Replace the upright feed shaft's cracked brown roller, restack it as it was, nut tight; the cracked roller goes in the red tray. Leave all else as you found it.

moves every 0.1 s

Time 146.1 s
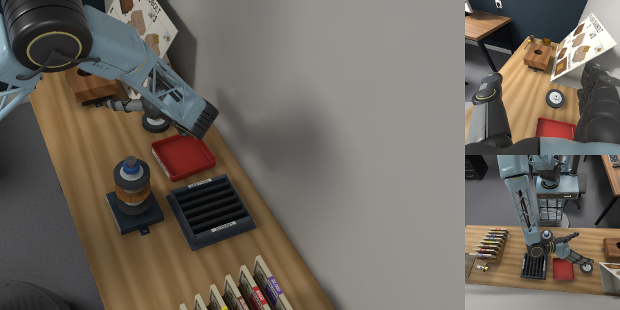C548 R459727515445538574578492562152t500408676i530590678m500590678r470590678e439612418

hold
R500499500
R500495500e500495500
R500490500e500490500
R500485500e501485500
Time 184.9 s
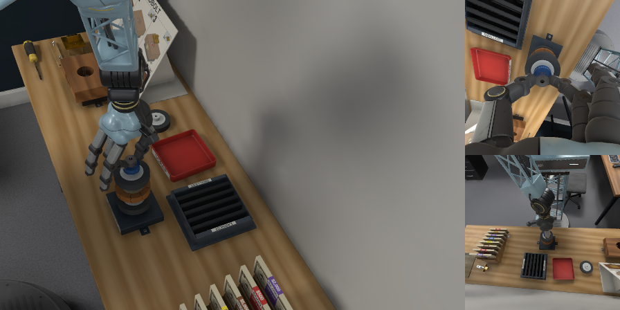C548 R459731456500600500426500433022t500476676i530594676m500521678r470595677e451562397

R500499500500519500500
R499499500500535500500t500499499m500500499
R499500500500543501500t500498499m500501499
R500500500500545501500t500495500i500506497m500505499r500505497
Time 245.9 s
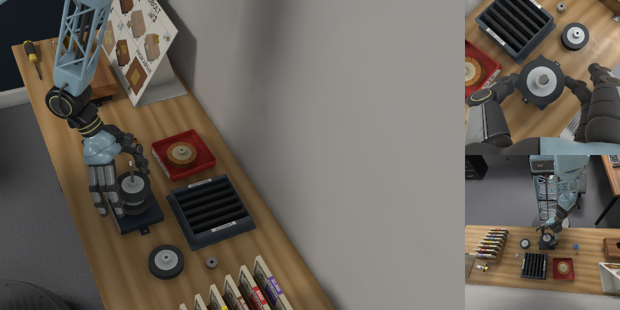C548 R457758457548585478458500409085t500443676i530595677m500551678r470595676e448585469

Rm500501500r500501500
Rt500499500
R500499500t500499500m500500499
R500495500t500498501m500501500
R500491500
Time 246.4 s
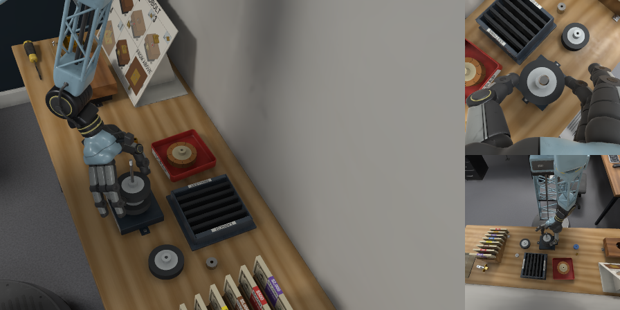C548 R458757457549585478458500409088t500442676i530595677m500553678r470596676e447584469

R499488500
R499488500t500501500
Rt500496500i500513493m500503500r500513493
R500498500t500493499i500520488m500506500r500517490
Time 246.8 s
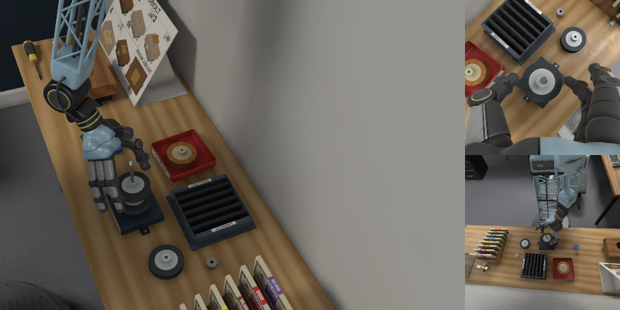C548 R457753457549585478458501409090t500441677i530595677m500554678r470596676e445580467

Rt500492499i500521487m500508499r500517490
Ri500516489r500516489
Ri500512491m500504500r500513490
Rt500499500i500508493
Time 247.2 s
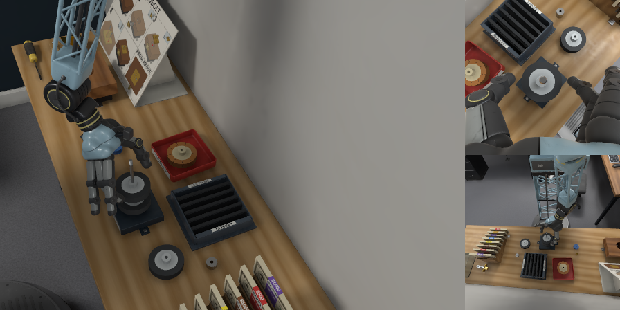C548 R457753457549585478458500409106t500433676i530619662m500562678r470619662e445580467

R500496500t500496499i500505495m500497500r500506495
R500480499t500500499m500493500
R500462499t500504500m500490500
R500451499t500508500m500489500e474449478
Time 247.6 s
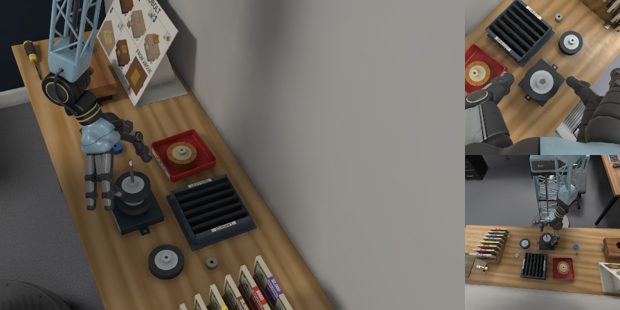C548 R458745457549585478458501409102t500432676i530624657m500557678r470625657e441571465

R499450500t500511500i500501500m500488500e470449476
R498457511499497501500t500512500m500488500
R496466525499492501500t500510500m500488500
R494483540499489501500t500508500m500488500
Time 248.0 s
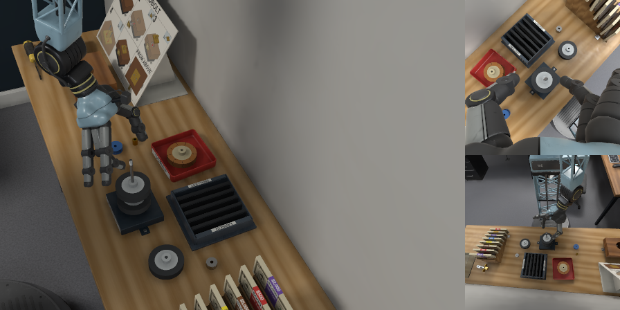C548 R457726462549585481463500407077t500444676i530625656m500543678r470625657e427553458

R493500548500487500500t500507500m500488500
R493511553500486500500t500509500m500495500
R493513554500486500500t500511500m500495500
R492515553500486500500t500512500m500496500
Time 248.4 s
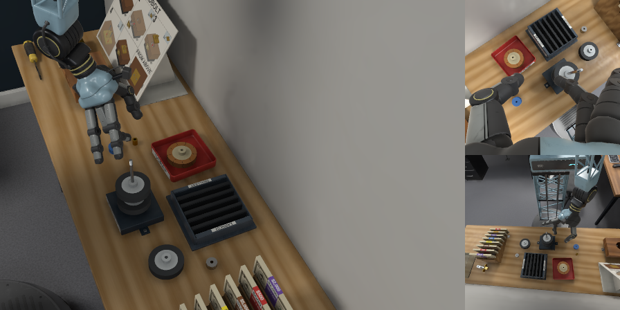C548 R455728481551585489479499402060t500451676i530625657m500534678r470625657e424556468

R492518551501486501500t500512500
R493524548501486501500t500508500m500499500
R494528546501486501500t500503500i500499501m500494499r500499501
R495535541501486500500i500499500m500499500r500499500
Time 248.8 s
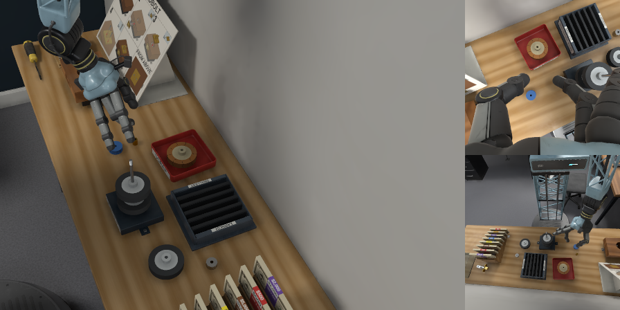C548 R452737502552586499499499400045t500462676i530625657m500531678r470625657e425566478

R495541535501486500500t500503500m500501500
R497547526501486500500t500503499m500498499
R498550519501486501500t500508498i500500499m500490497r500500499
R499550511501487501500t500502500i500505495m500501500r500505496
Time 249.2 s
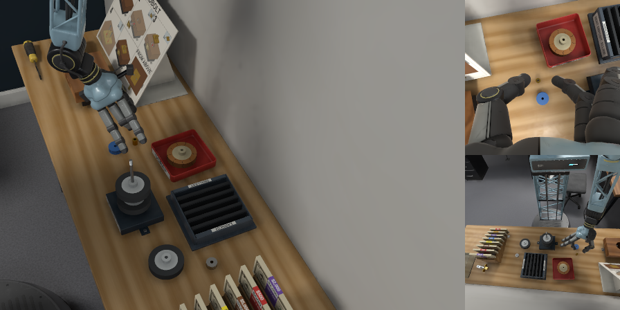C548 R450757517550586510522499402038t500465675i530619662m500527677r470619662e432584488

R500546505501489500500t500502500i500506495m500500501
R500537501501494500500t500500501i500505496m500507502r500505496
R500526499i500505496r500505496
R500514498i500503497
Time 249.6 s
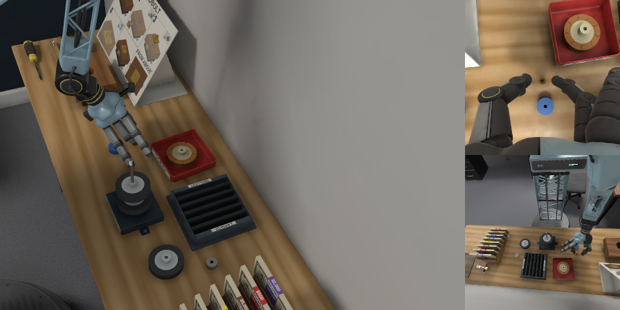C548 R450773519549586516531500405039t500467676i530622659m500529678r470623659e438600491

Rr500502498
Ri500503497
Rr500502498
Rt500501500i500503497m500499500r500502498
R500504500t500504500m500496500
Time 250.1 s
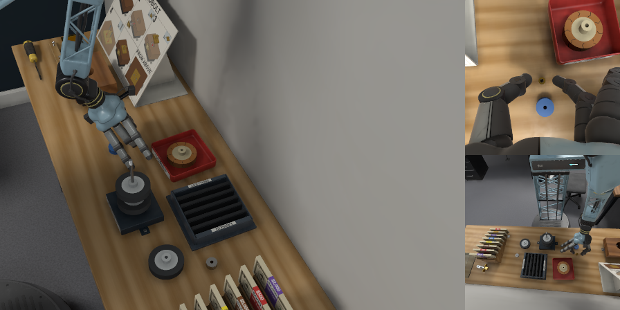C548 R450774519549586516531500405040t500467676i530622660m500530678r470623659e439602491

R500509500500499500500t500505500m500495500
R500512500t500505500m500495500
R500512500t500505500m500495500
R500509500t500505500m500495500
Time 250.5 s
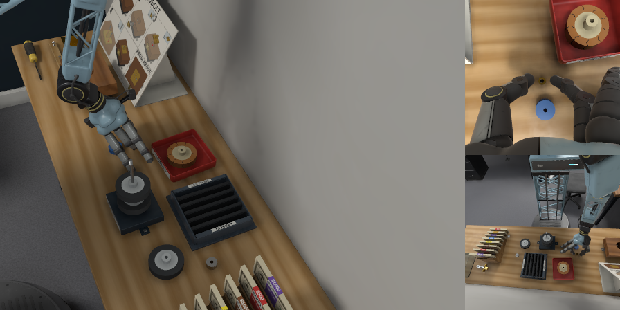C548 R450779519548586516532500405029t500472676i530621661m500525678r470622659e440606491

R500506500t500505500m500495500
Rt500505500m500495500
Rt500505500m500495500
Rt500505500m500495500
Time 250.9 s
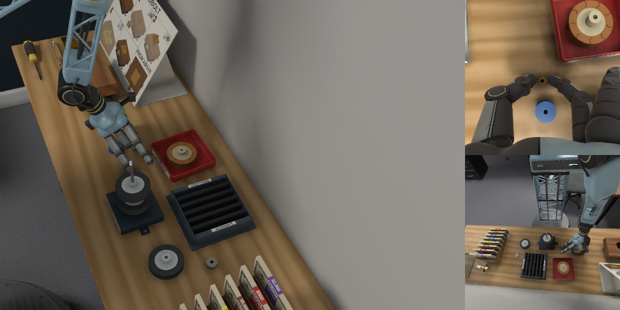C548 R450780519548586516532500405019t500477676i530621661m500520678r470622659e440608492

Rt500505500m500495500
Rt500505500m500495500
Rt500501500m500498499
Rt500504498i500502498m500492496r500501499
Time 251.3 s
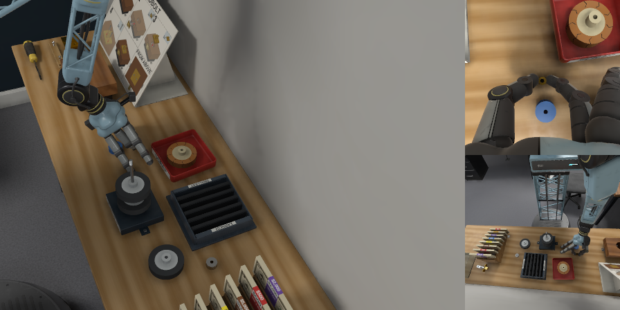C548 R450780519548586516532500405012t500481676i530621661m500516679r470622659e440608492

Rt500508496i500498501m500485493r500497503
Rt500511495i500494504m500483492r500493506
Ri500493505m500484493r500491507
Ri500495503m500483493r500491507
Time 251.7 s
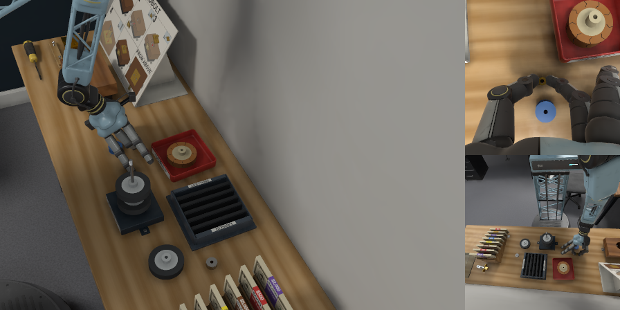C548 R450780519548586516532500405009t500482675i530611668m500515677r470616664e440608492

Ri500498501r500493505
R500499500r500494504
R500493500
R500484500i500504497r500495503
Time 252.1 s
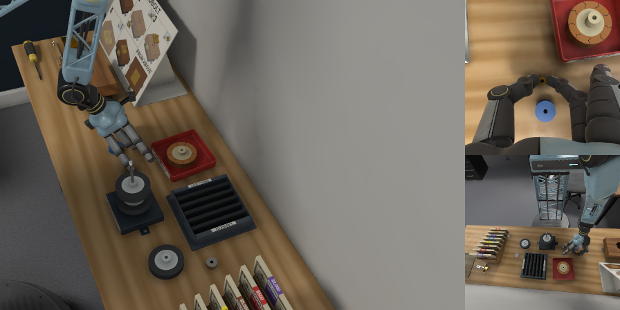C548 R450780519548586516532500405009t500482675i530603673m500515677r470611668e440607492

R500472499500503500500r500495503
R500462498500506500500r500495503
R500454496500509500500r500495503
R501451493500511500500
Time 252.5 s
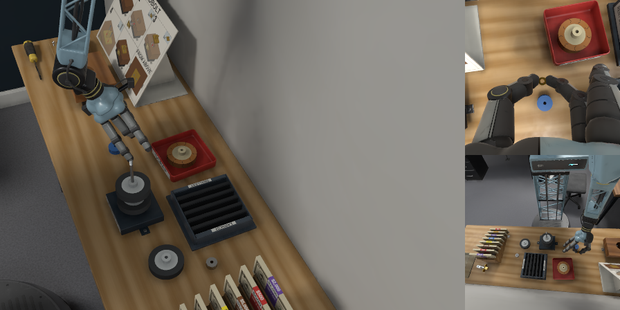C548 R450764518549586513525500403009t500482675i530602674m500515677r470604672e436592489

R502450489500512500500
R502451484500513500500r500498501e476452487
R503454478499513499500e478455484
R504457472499512499500e483459479
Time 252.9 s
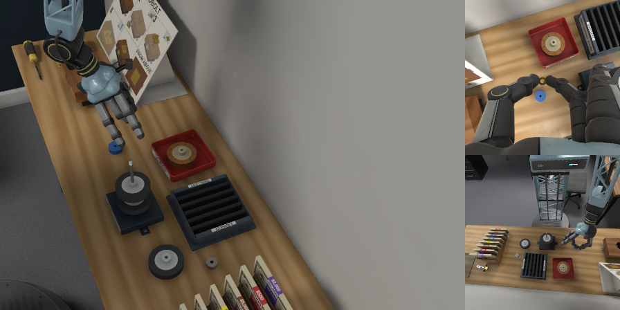C548 R451744512551586504507500400009t500482675i530602674m500515677r470602674e427572482

R506463465499512500500r500498501e488463476
R507468460500512500500
R506475456499512499500
R507480453499513499500
